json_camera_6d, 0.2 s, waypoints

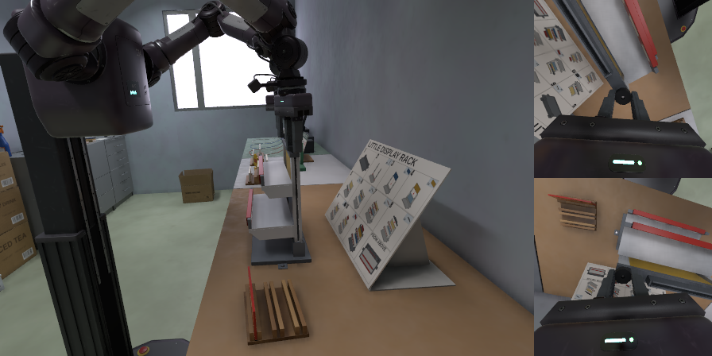R 65 -75 707, 7 96 26, -35 -23 91, 28. L 59 -141 938, 6 96 27, -84 -10 54, 28. Base. Camera 416, -5 -96 -26
{"right": {"position": [0.065, -0.075, 0.707], "rotation": [-0.934, 0.152, -0.322, -0.350, -0.225, 0.909], "gripper": 0.028}, "left": {"position": [0.059, -0.141, 0.938], "rotation": [-0.547, 0.253, -0.798, -0.835, -0.100, 0.541], "gripper": 0.028}, "base": [0.000, 0.000, 0.000]}

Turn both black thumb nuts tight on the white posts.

{"right": {"position": [0.065, -0.076, 0.707], "rotation": [-0.940, 0.147, -0.308, -0.336, -0.227, 0.914], "gripper": 0.039}, "left": {"position": [0.060, -0.141, 0.939], "rotation": [-0.559, 0.248, -0.791, -0.827, -0.106, 0.552], "gripper": 0.039}, "base": [0.000, 0.000, -0.001]}
